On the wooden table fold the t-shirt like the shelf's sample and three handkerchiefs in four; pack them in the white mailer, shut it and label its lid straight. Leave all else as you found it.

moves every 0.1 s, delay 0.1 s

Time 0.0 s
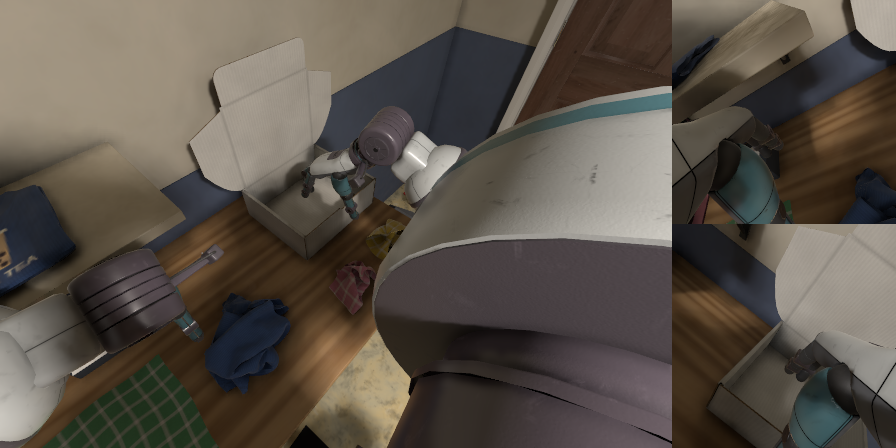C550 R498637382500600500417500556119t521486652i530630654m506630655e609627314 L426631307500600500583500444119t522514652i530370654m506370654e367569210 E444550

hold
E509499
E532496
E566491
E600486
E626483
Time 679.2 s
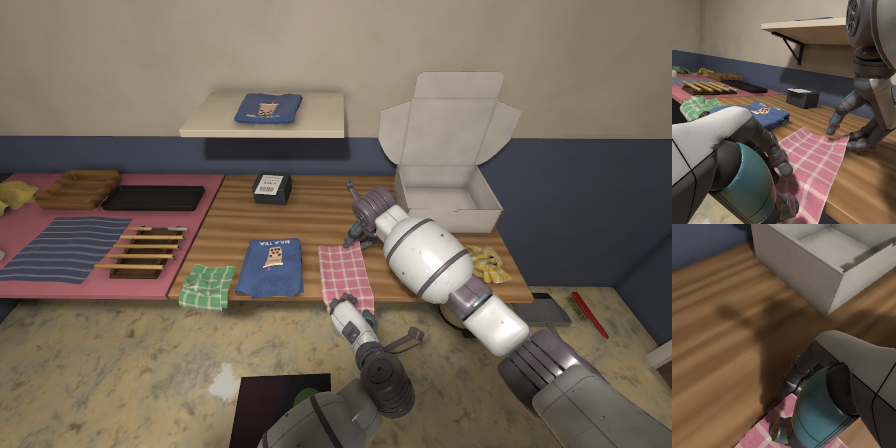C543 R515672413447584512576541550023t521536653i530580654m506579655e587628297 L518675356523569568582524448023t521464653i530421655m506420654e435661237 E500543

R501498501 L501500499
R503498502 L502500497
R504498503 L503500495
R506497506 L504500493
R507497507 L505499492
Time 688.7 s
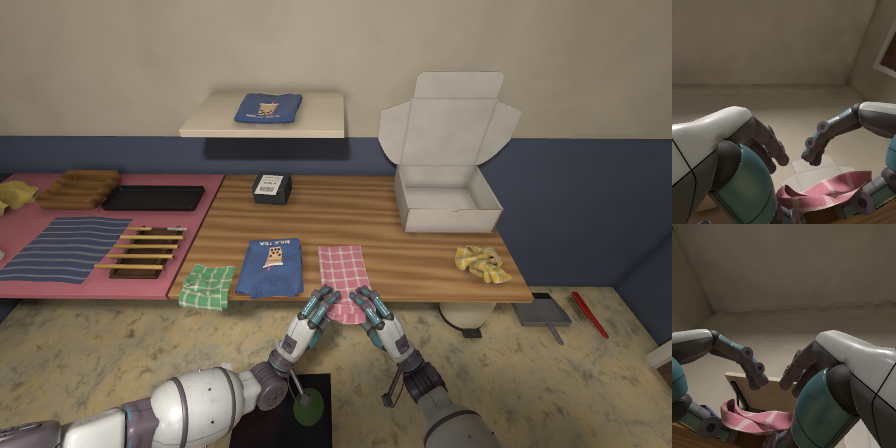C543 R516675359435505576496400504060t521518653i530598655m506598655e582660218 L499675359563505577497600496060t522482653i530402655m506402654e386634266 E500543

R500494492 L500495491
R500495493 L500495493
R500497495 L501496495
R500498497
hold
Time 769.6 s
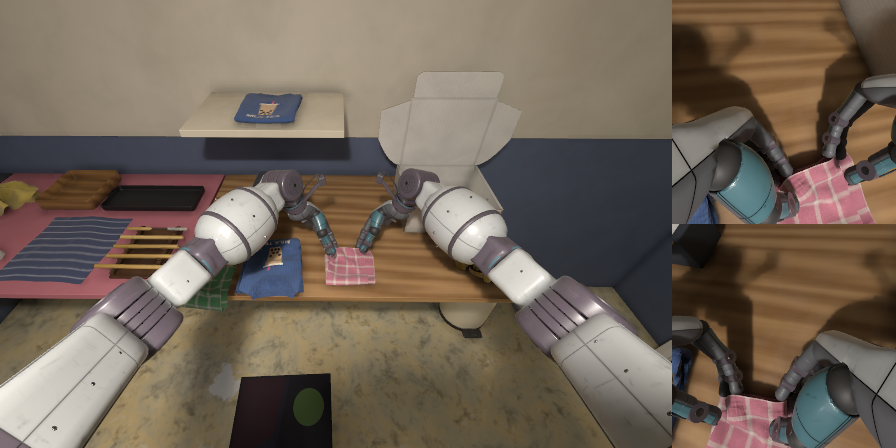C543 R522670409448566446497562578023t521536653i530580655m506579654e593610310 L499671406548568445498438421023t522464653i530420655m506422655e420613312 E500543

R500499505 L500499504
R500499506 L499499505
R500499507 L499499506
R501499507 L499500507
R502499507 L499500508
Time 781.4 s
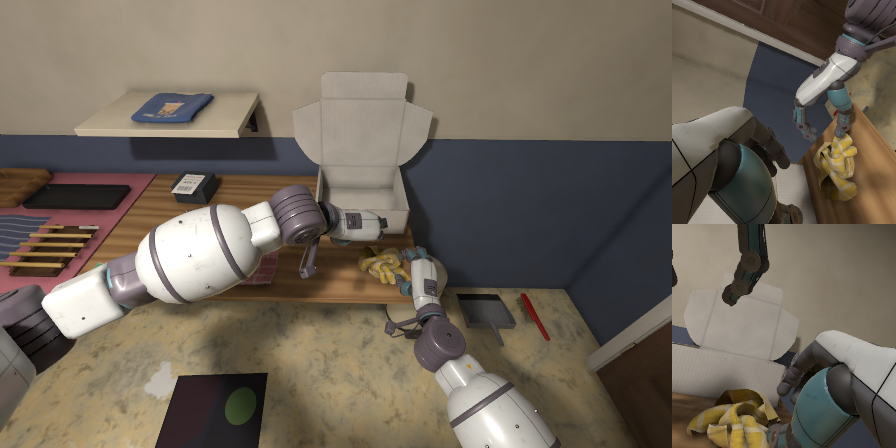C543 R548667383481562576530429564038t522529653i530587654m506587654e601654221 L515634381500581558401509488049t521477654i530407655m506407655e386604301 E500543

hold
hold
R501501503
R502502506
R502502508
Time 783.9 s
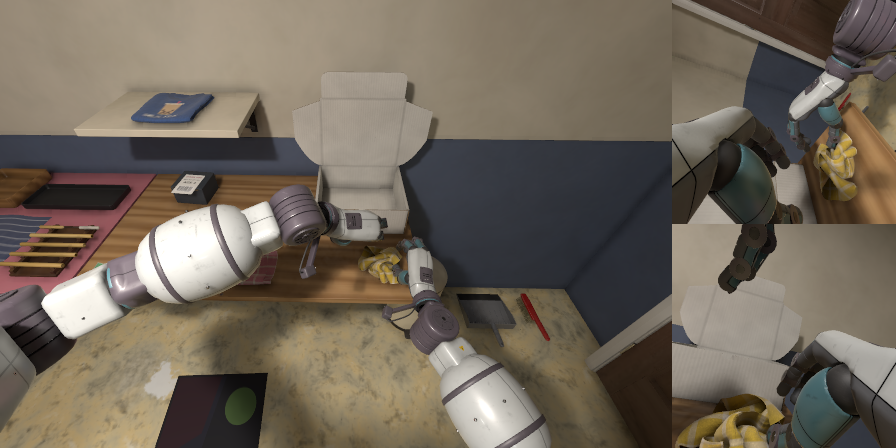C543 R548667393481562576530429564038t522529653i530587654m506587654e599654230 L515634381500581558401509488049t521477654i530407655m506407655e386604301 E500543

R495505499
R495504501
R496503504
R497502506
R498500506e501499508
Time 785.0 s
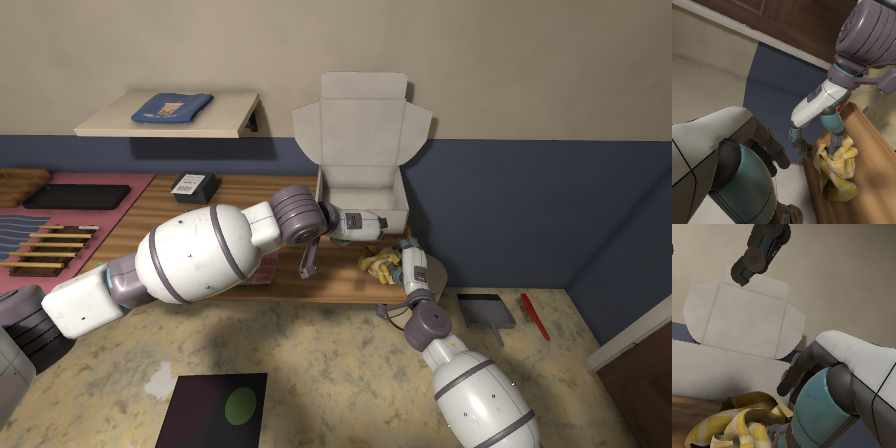C543 R545669395481562576530429564038t522529653i530587654m506587654e596655232 L515634381500581558401509488049t521477654i530407655m506407655e386604301 E500543

R500498498
R500498498i500496500m500495500
R500499497t500504500i500496500m500495500
R500499497i500496500m500495500
R501498497t500503500i500496500m500495500
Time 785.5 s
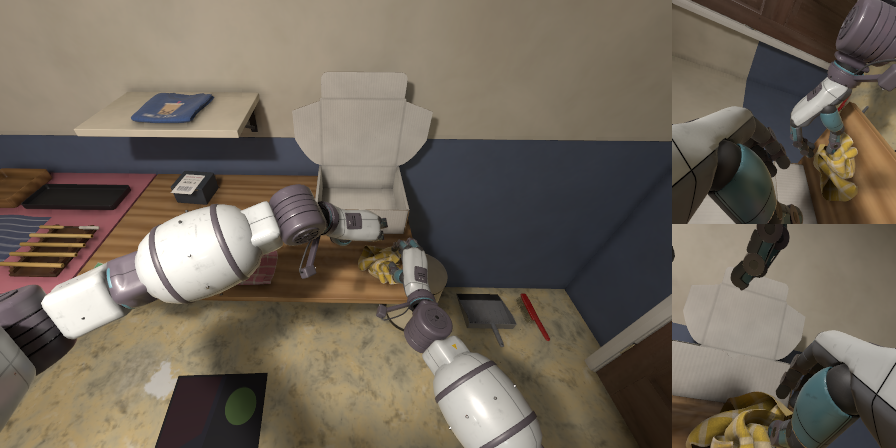C543 R545668394481562576530429564026t522535653i530581654m506580654e596655231 L515634381500581558401509488049t521477654i530407655m506407655e386604301 E500543

R501498498t500504500i500495500m500495500
R500499498i500495500m500495500
Rt499504500i500495500m500495500
Rt499504500i500495500m500495500
Rt500504500i500495500m500495500
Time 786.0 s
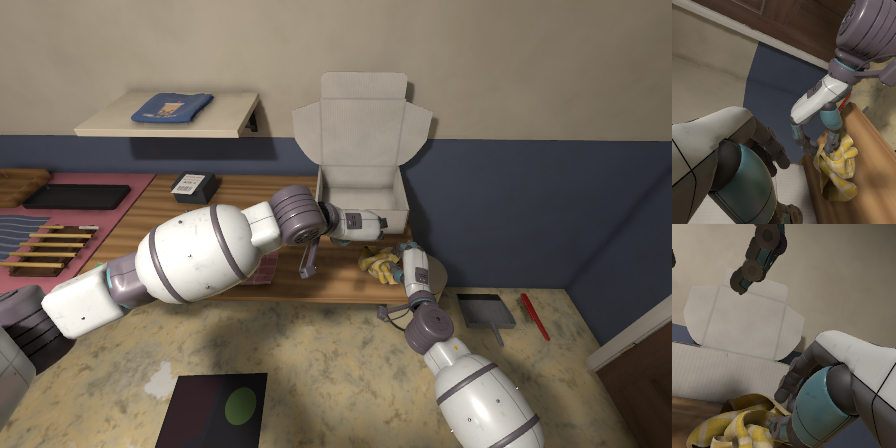C543 R545667393481562576530429564013t521540653i530575655m506572654e597655230 L515634381500581558401509488049t521477654i530407655m506407655e386604301 E500543

Rt500504500i500495500m500495500
Rt500504500i500495500m500495500
Rt500504500i500495500m500495500
Rt500505500i500495500m500495500
Rt500505500i500494500m500495500
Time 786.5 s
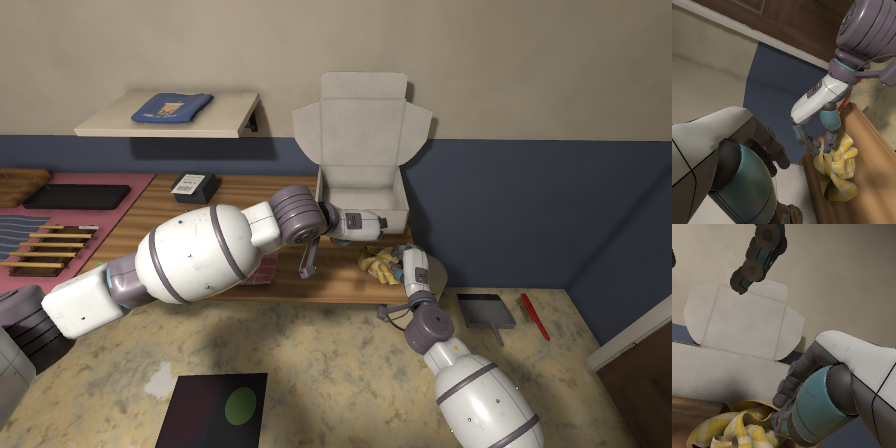C543 R545667393481562576530429564000t521545653i530567655m506565655e597655230 L515634381500581558401509488049t521477654i530407655m506407655e386604301 E500543

Rt500505500i500494499
Rt500505500
Rt500507500
Rt501506498i499494498m500498499
Rt501511496i499490497m501496498
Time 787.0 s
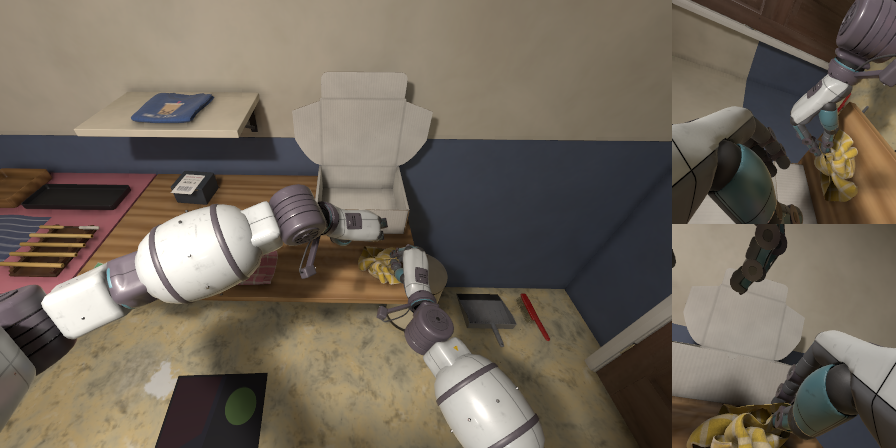C543 R545667393481562576530429564000t521548655i530565655m505562655e597655230 L515634381500581558401509488049t521477654i530407655m506407655e386604301 E500543

Rt502517494i499486495m501494497
Rt502518494i499487495
hold
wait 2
R500498500 L497500499500498497500t500502500i500498500m500498500
R500494500 L494500497500496494500t500505500i500495500m500495500
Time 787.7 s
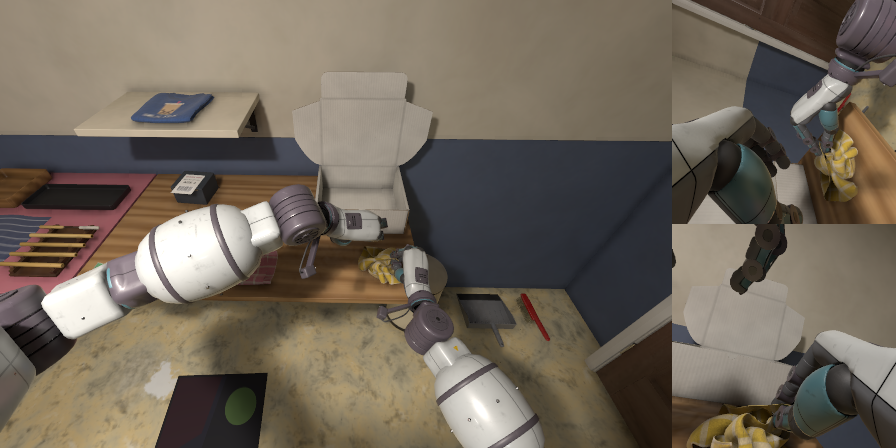C543 R545667393481562576530429564000t521548654i530564655m506560655e597655230 L515634381500581558401509487049t521477654i530407655m506407655e386604301 E500543

R499490500 L491500495500494490500i500495500
R498487500 L489499494500493487500
R498486499 L488500493500492485500
R499486499 L487501493500491485500
R499486500 L488501493500491485500
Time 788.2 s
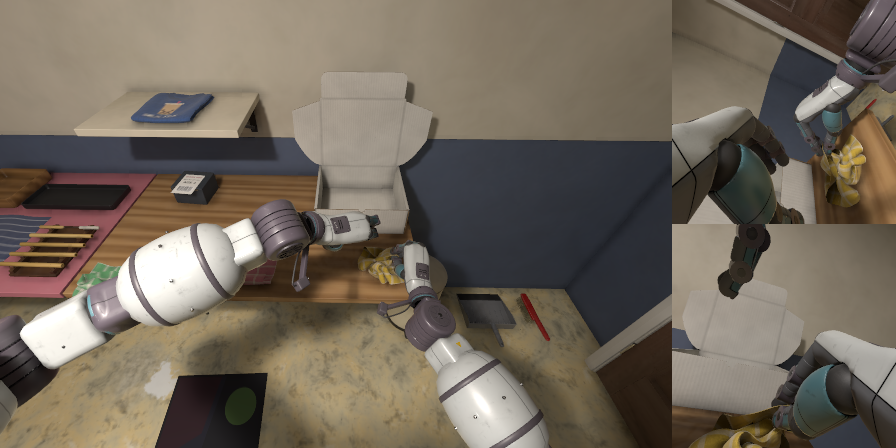C543 R545662393481562576530429564000t521548654i530564655m506560655e599654231 L511634379509581558407527477059t521481654i530402655m506402655e381611291 E500543

R499485500e511494507 L488501494501491486500
R499484500e511494507 L488501493501491486500
R499483500 L489501493501491485500
R498481499 L489501493500491485500
R498478499499500501500 L489501492500491486500
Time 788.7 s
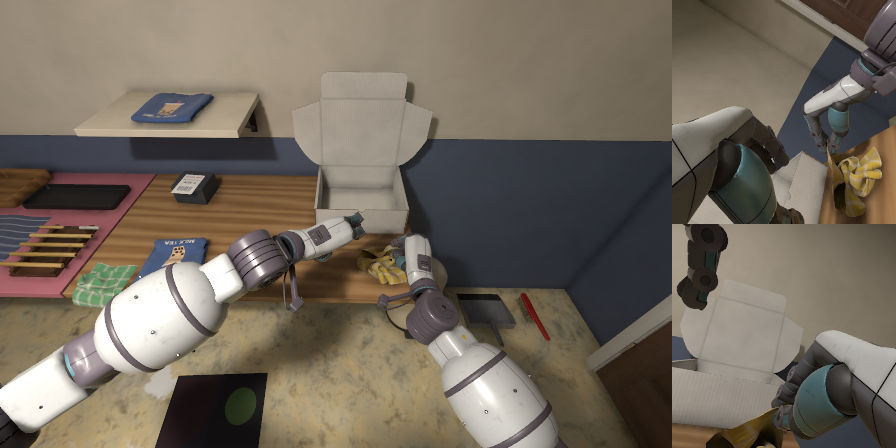C543 R544653393481562576530429564000t521548654i530564655m506560655e605651235 L505634375522577560424552462059t521482654i530402655m506402655e379627268 E500543

R498472500496501505500 L489501492501491486500
R498468500493502509500e515489518 L489503492501492486500
R498464499491502512500e516488521 L489503492501492486500
R497462499491502512500e513488522 L490502493500491486500
R497462498491502512500e508490522 L491503492500491487500
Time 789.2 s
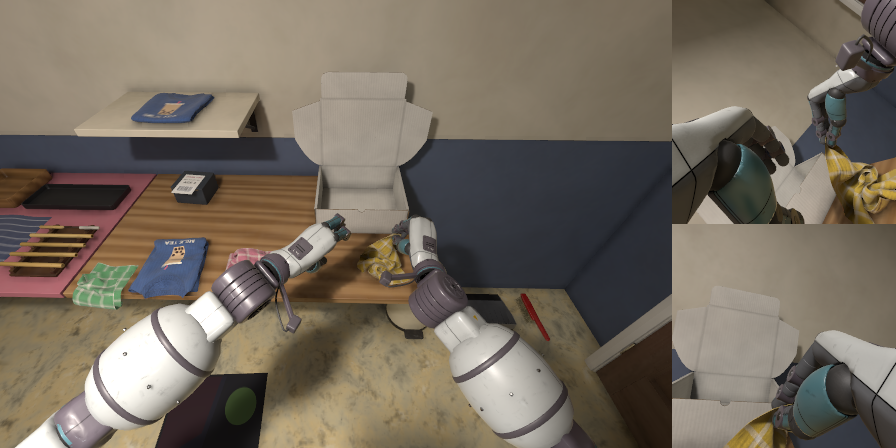C543 R543638392474566570540441570000t521548654i530564655m506560655e611646244 L499634371532570564446569452059t521482654i530402655m506402655e386642247 E500543

R497460498491502512500e505491524 L491502493500491487500
R496462498491501512500e502492524 L492504493500491486500
R496462499492501511500e499492525 L493504494499492486500
R497462499493501510500e497492525 L493502494498493486500
R497464498493502508500e496493525 L493502495496494485500
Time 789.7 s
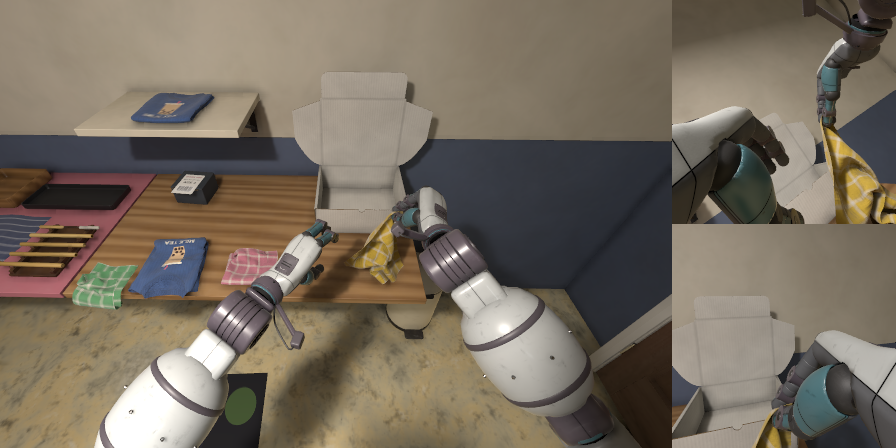C543 R540620390462569562551460576000t521548654i530564655m506560655e612642254 L496635368539563567470578445059t521482654i530402655m506402655e398652230 E500543

R497466498493502508500e494493526 L494503496495495485500
R496465499494501508500 L495502497495496485500
R497466499494501508500 L495503497495495485500
R497466499494501508500 L496502497495495484500
R497467499494501508500 L497502496495495484500
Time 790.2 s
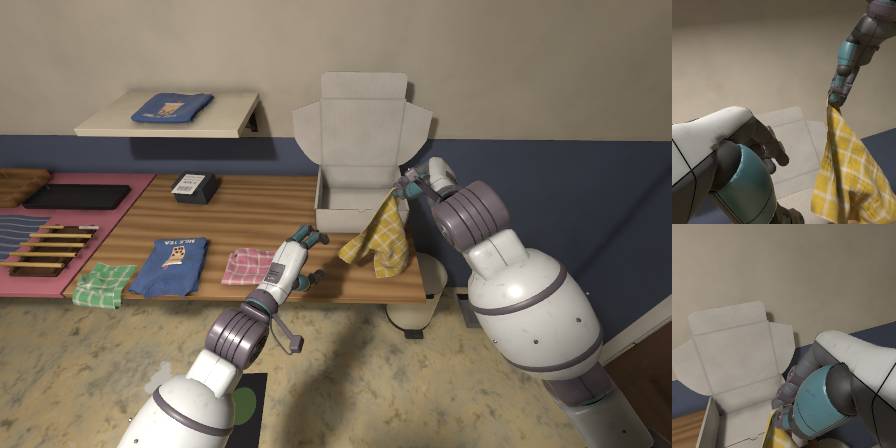C543 R538599389452569554559479578000t521548654i530564655m506560655e608638269 L493636365550556566499577436059t521482654i530402655m506402655e415658215 E500543

R497467499494501508500e490489529 L496502497495496485500
R496467499494502508500e490488529 L496503497495495485500
R496467499494501507500 L496502497495495485500
R497473499495501506500 L497503497496496488500
R499481499496501504500 L498502498497498492500
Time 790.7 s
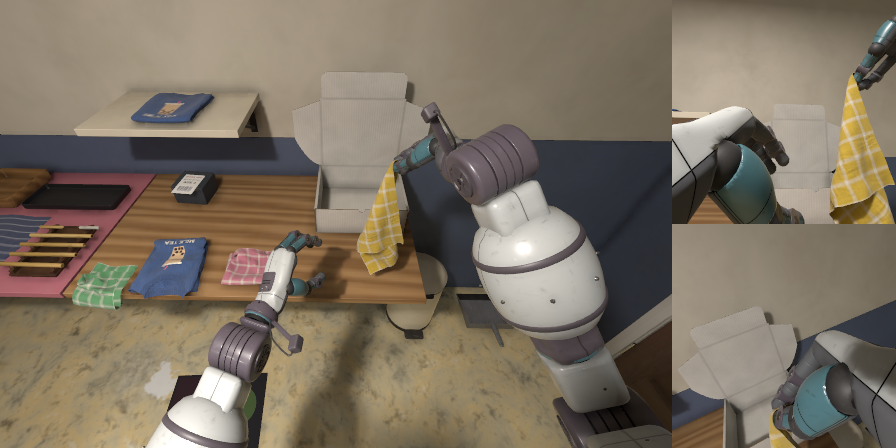C543 R536582388443567548562496578000t521548654i530564655m506560655e602633283 L491636364560546565525567430059t521482654i530402655m506402655e429661206 E500543

R499491499 L499501499498499495500
hold
R500500500
hold
hold
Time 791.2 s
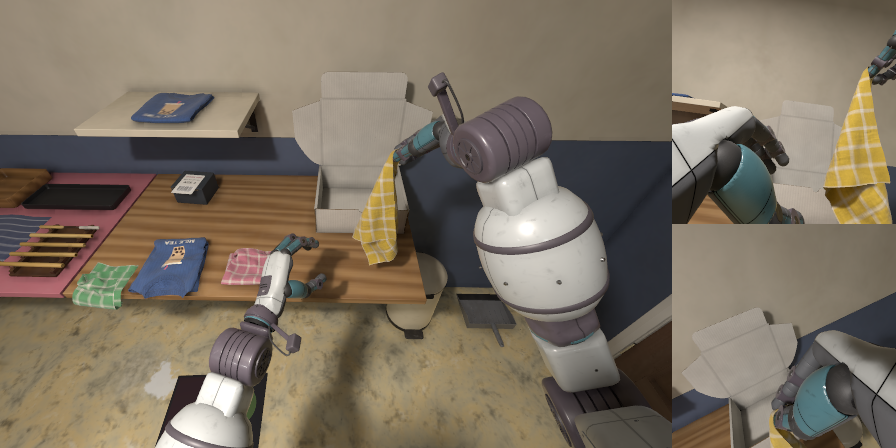C543 R536579388442567547563500578000t521548654i530564655m506560655e601632286 L491636363562544565530564429059t521482654i530402655m506402655e431661205 E500543

R500501500500500501500
hold
L500500501
hold
hold
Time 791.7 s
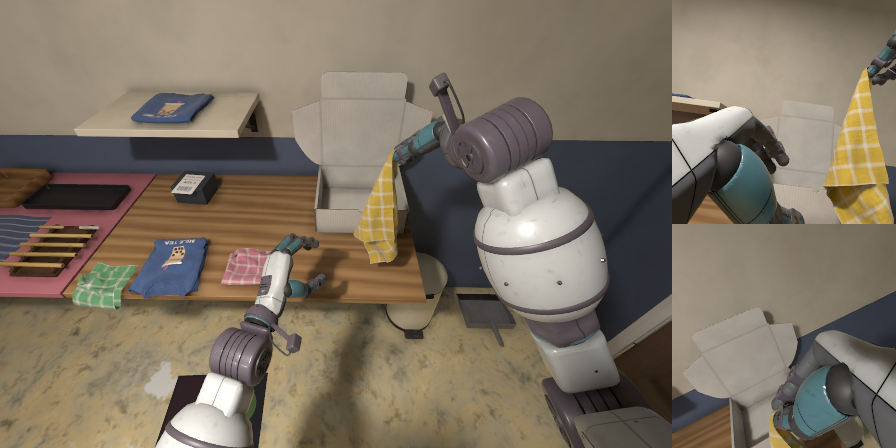C543 R536579388441566547563500578000t521548654i530564655m506560655e601632285 L491636364562544565530564429059t521482654i530402655m506402655e431661205 E500543

hold
hold
hold
hold
hold
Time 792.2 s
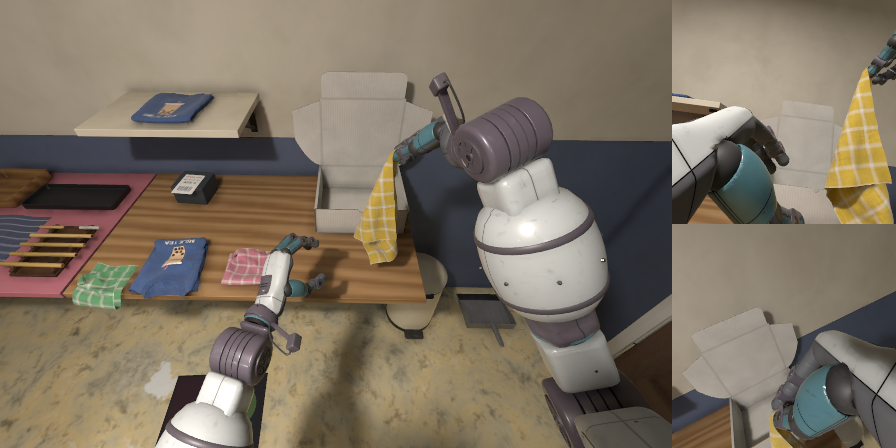C543 R536579388441566547563500578000t521548654i530564655m506560655e601632285 L491636364562544565530564429059t521482654i530402655m506402655e431661205 E500543

hold
hold
hold
hold
hold
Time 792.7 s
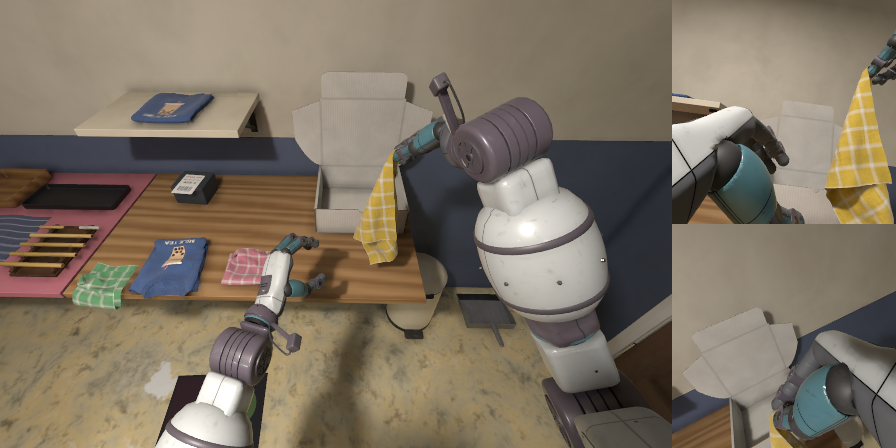C543 R536579388441566547563500578000t521548654i530564655m506560655e601632285 L491636364562544565530564429059t521482654i530402655m506402655e431661205 E500543

hold
hold
hold
hold
hold
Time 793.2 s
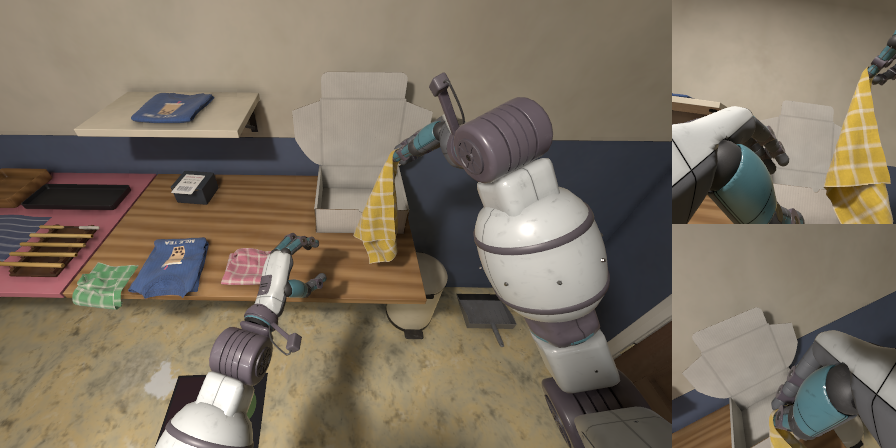C543 R536579388441566547563500578000t521548654i530564655m506560655e601632285 L491636364562544565530564429059t521482654i530402655m506402655e431661205 E500543

hold
hold
hold
hold
hold
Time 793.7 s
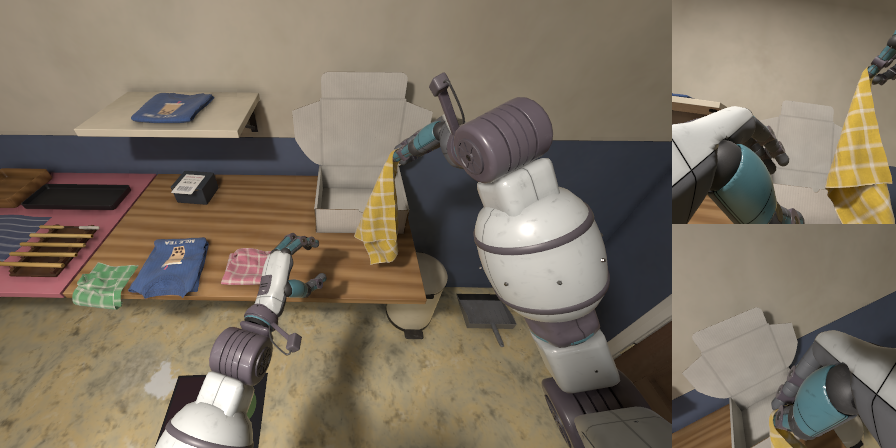C543 R536579388441566547563500578000t521548654i530564655m506560655e601632285 L491636364562544565530564429059t521482654i530402655m506402655e431661205 E500543

hold
hold
hold
hold
hold
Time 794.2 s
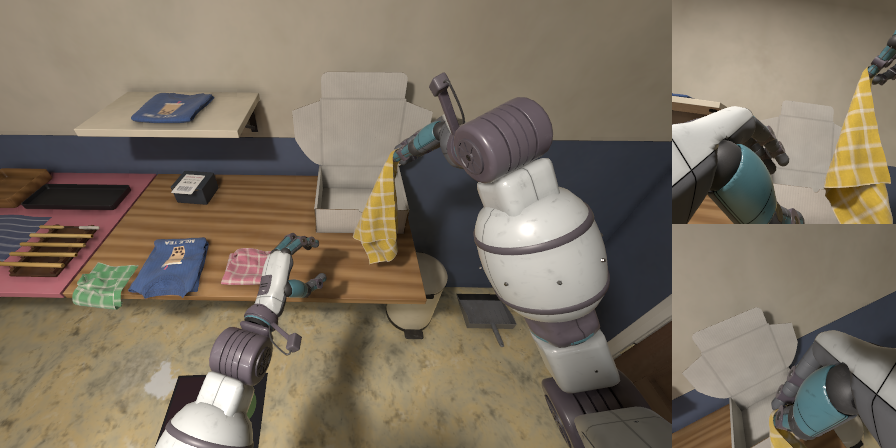C543 R536579388441566547563500578000t521548654i530564655m506560655e601632285 L491636364562544565530564429059t521482654i530402655m506402655e431661205 E500543

hold
hold
hold
hold
hold
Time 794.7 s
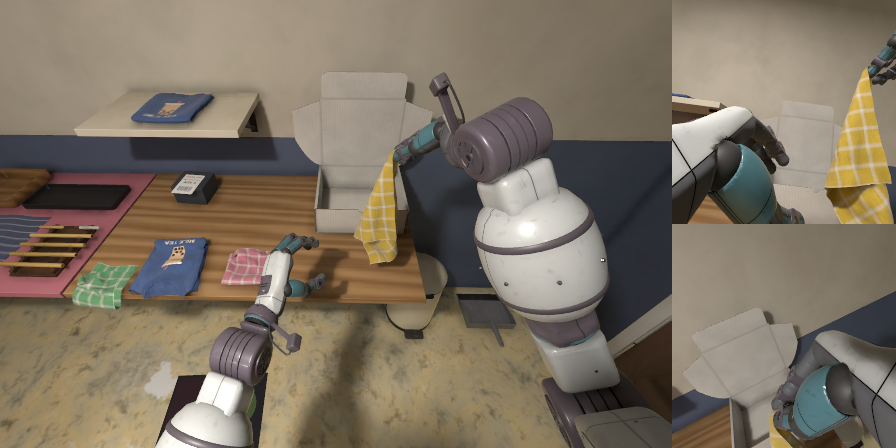C543 R536579388441566547563500578000t521548654i530564655m506560655e601632285 L491636364562544565530564429059t521482654i530402655m506402655e431661205 E500543

hold
R499500501501500497500
R497501501503500494500
R496501502505499491500
R495502503506499488500
R495502503506499487500
R494503503507499487500
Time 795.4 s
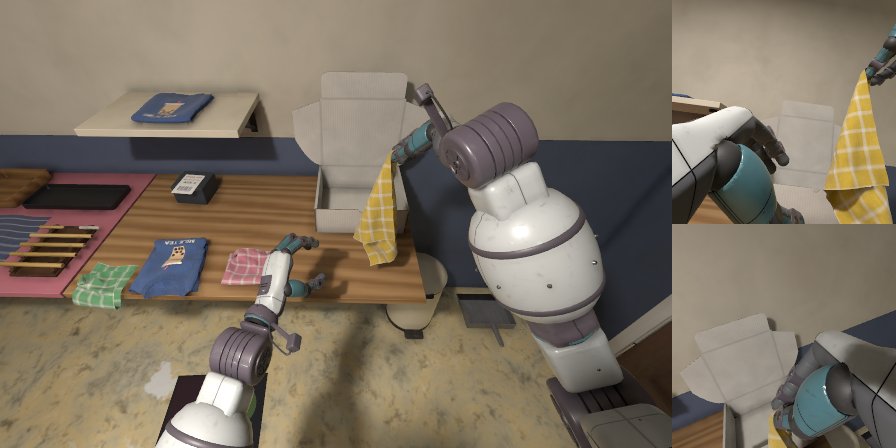C543 R534580389451571551561485578000t521548654i530564655m506560655e603630286 L491636364562544565530564429059t521482654i530402655m506402655e431661205 E500543

R495503503507500487500e510493501
R495503502507500487500
R495502502506499487500
R494503503506499487500
R494503503507499487500
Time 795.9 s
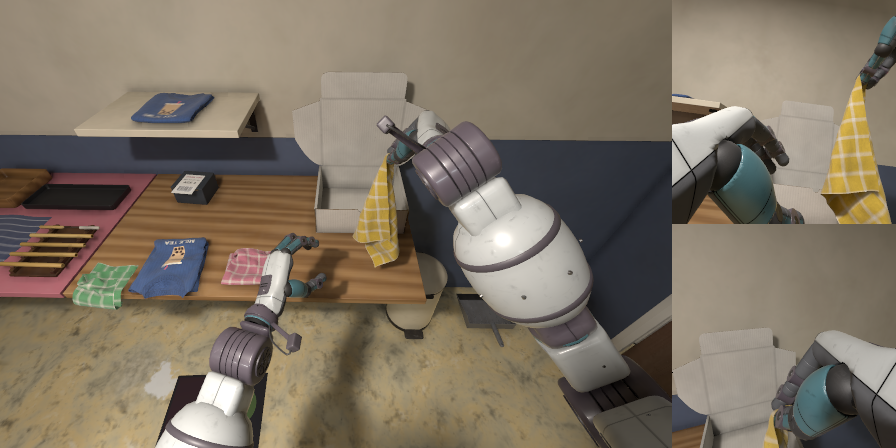C543 R532581391468574559554462576000t521548654i530564655m506560655e607627287 L491636364561544565530564429059t521482654i530402655m506402655e431661205 E500543

R494504503507499487500
R494503503507499487500
R495503503506499487500e506494503
R495504503506499487500e507493502
R495504503506499487500e506495501
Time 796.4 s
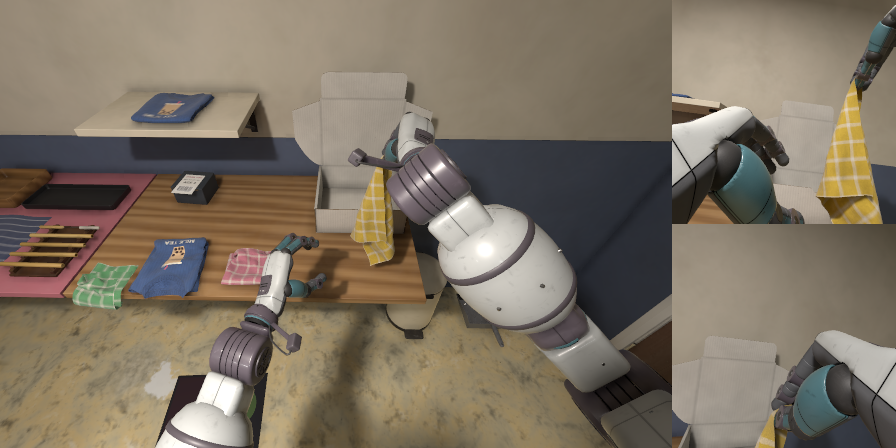C543 R530583392485572568541442570000t520548654i530563655m506560655e610624287 L491636364561544565530564429059t521482654i530402655m506402655e431661205 E500543

R494504503507499487500e504496501
R494505503507499487500e505496501
R495504503507499487500
R495503502507499487500 L500500500
R495505502506499487500
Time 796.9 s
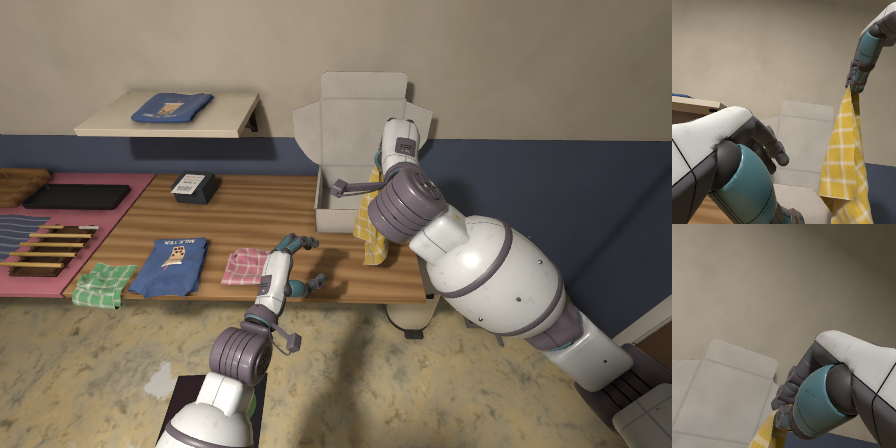C543 R528584394501565576524426563000t520548654i530563655m506560655e613622288 L491636364562544565530564429059t521482654i530402655m506402655e431661205 E500543

R495505503506499487500
R496504503505500489500
R497503502504500492500e503496501
hold
R500500500
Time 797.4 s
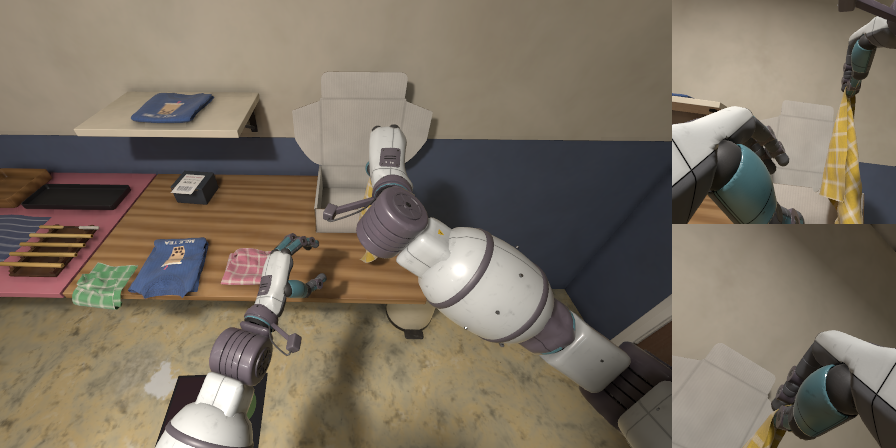C543 R526586396513556582509417556000t520548654i530563655m506560654e614621288 L491636364562544565530564429059t521482654i530402655m506402655e431661205 E500543

hold
hold
hold
hold
hold
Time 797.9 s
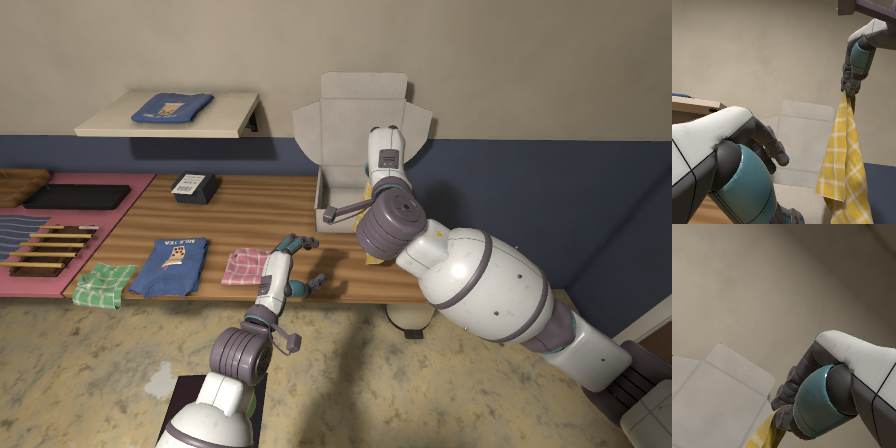C543 R526586396513556582509417556000t520548654i530563655m506560654e614621288 L491637364562544565530564429059t521482654i530402655m506402655e431661205 E500543

hold
hold
hold
hold
hold
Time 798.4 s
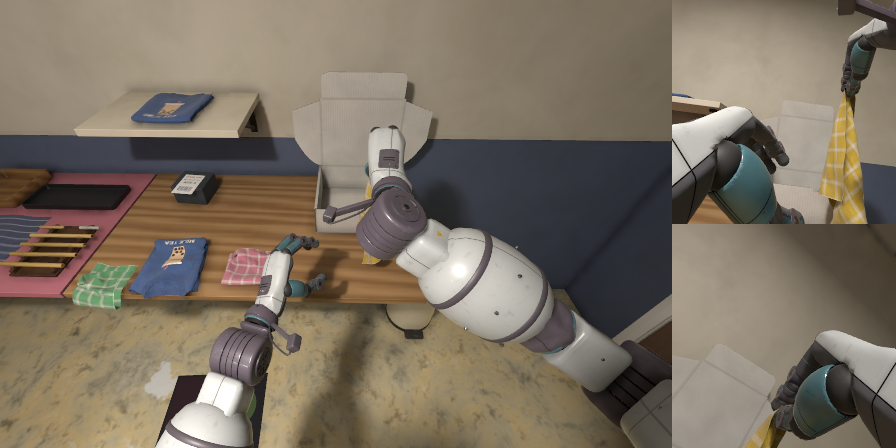C543 R526586396513556582509417556000t520548654i530563655m506560654e614621288 L491636364562544565530564429059t521482654i530402655m506402655e431661205 E500543

hold
hold
hold
hold
hold
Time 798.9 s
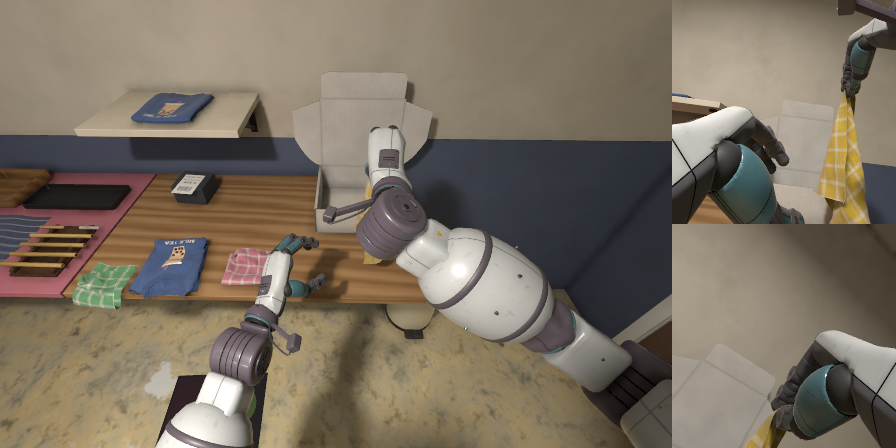C543 R526586396513556582509417556000t520548654i530563655m506560654e614621288 L491636364562544565530564429059t521482654i530402655m506402655e431661205 E500543

hold
hold
hold
hold
hold
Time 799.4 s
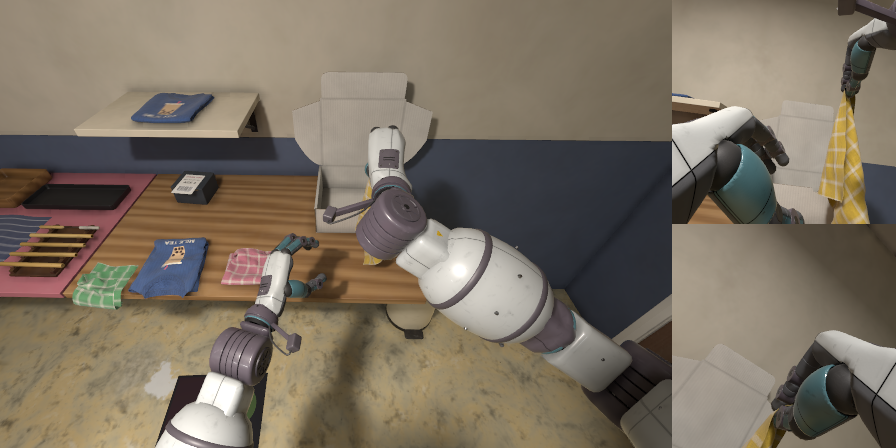C543 R526586396513556582509417556000t520548654i530563655m506560654e614621288 L491636364562544565530564429059t521482654i530402655m506402655e431661205 E500543

hold
hold
hold
hold
hold
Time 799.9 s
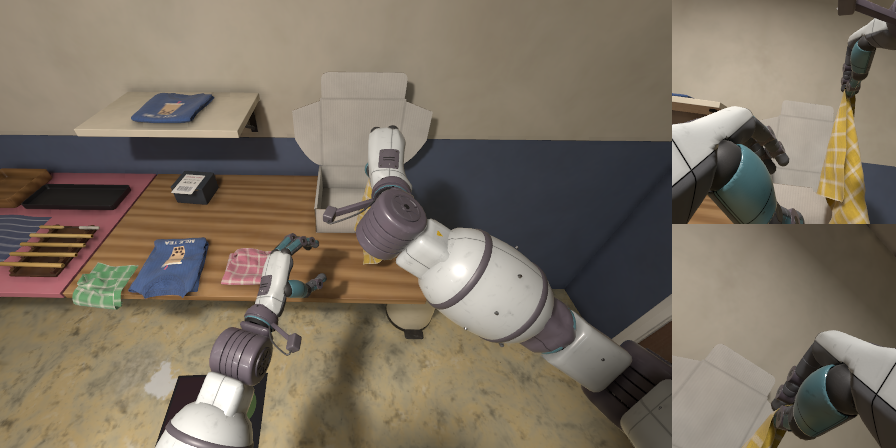C543 R526586396513556582509417556000t520548654i530563655m506560654e614621288 L491636364562544565530564429059t521482654i530402655m506402655e431661205 E500543

hold
hold
hold
hold
hold
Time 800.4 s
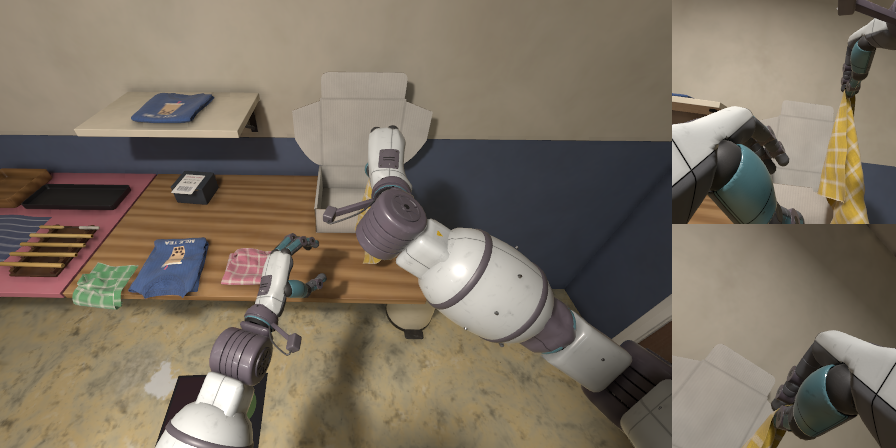C543 R526586396513556582509417556000t520548654i530563655m506560654e614621288 L491636364562544565530564429059t521482654i530402655m506402655e431661205 E500543

hold
hold
Le497500501
Le491499503
Le485498504
L500499500e483497505
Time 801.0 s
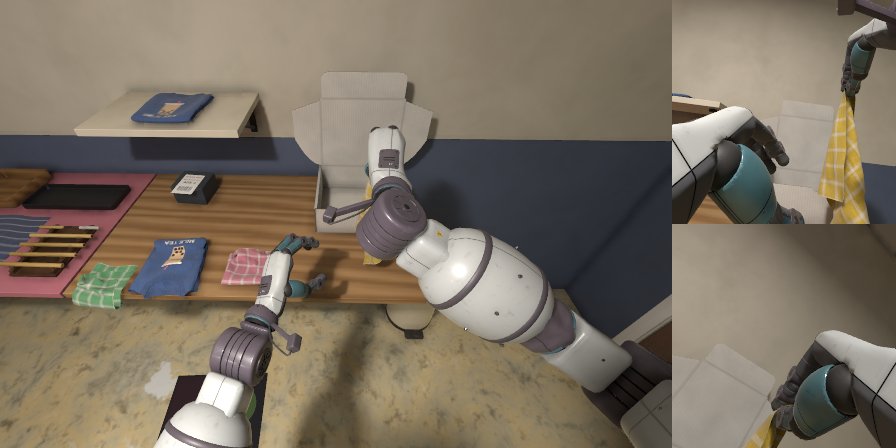C543 R526586396513556582509417556000t520548654i530563655m506560654e614621288 L491636364562544565530564429059t521482654i530402655m506402655e427661206 E500543

Le483497505
Le483497506
Le483497506
Le482496507
Le483496507
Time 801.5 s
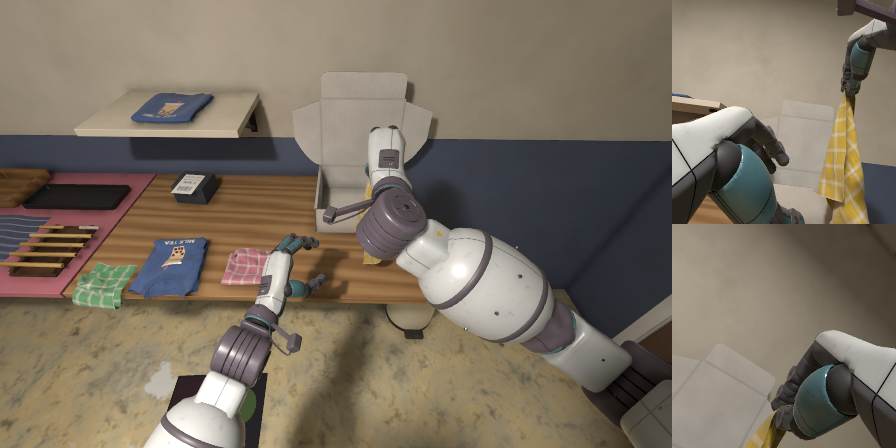C543 R526586396513556582509417556000t520548654i530563655m506560654e614621288 L491636364562544565530564429059t521482654i530402655m506402655e419659209 E500543

Le483496507
L500500500e483495507
Le482495508
Le481494509
Le481494509
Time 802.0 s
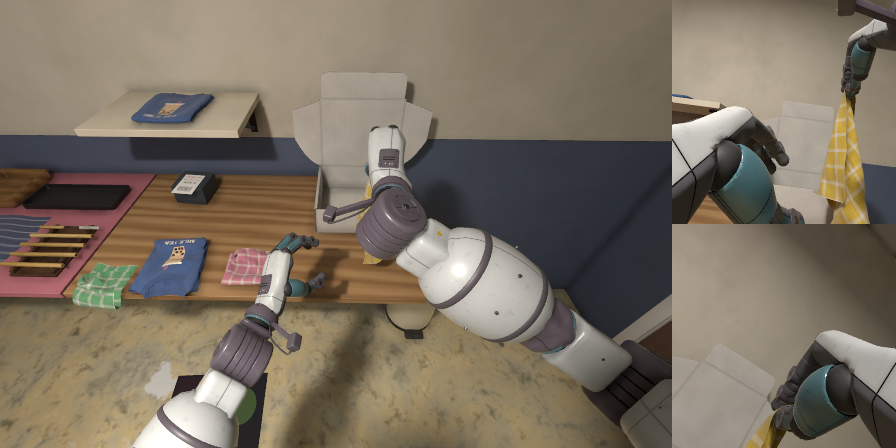C543 R526586396513557581509418556000t520548654i530563655m506560654e614621288 L491637363561545565530563429059t521482654i530402655m506402655e410657212 E500543

L500499501e481493510
Le480493511
Le479492512
L500499500e478491513
Le478489514
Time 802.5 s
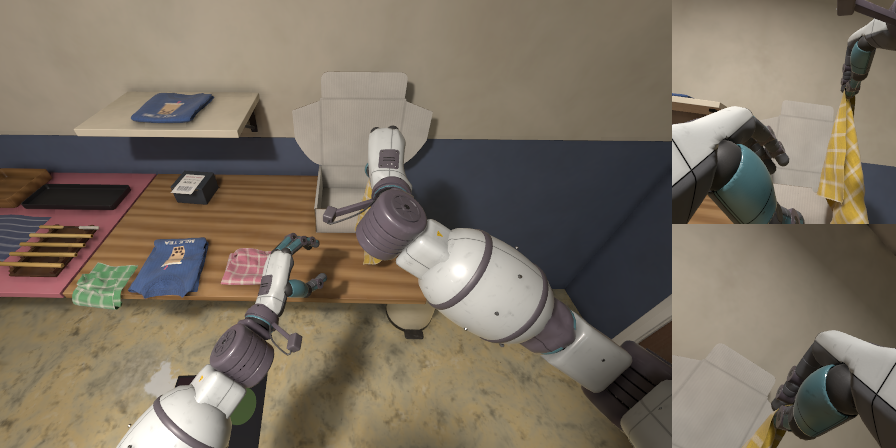C543 R526586396513556582509417556000t520548654i530563655m506560654e614621288 L491636364561545565530563429059t521482654i530402655m506402655e400653218 E500543

L501500500500500500500e477489514
Le477488516
Le476486517
Le475485519
L500500500500500500500e475484520
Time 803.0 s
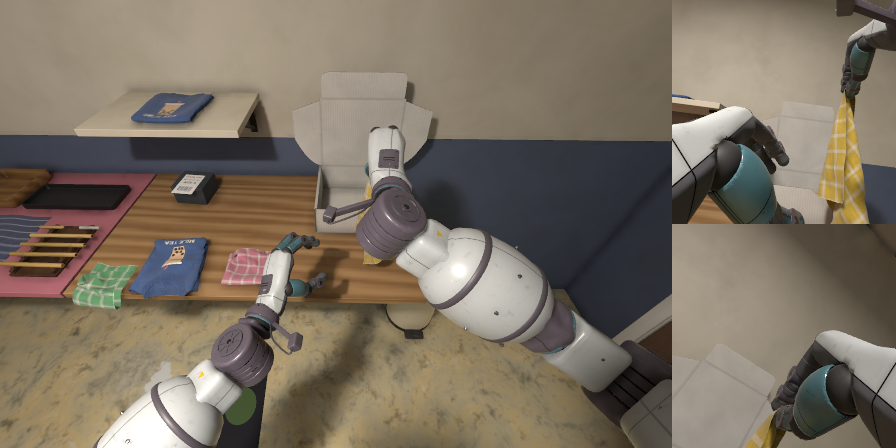C543 R526586396513556582509417556000t520548654i530563655m506560655e614621288 L491637364561545565530564429059t521482654i530402655m506402655e388646226 E500543

L500500500e475483521
Le476481523
Le476479524
L500500500e477479525
Le479478525
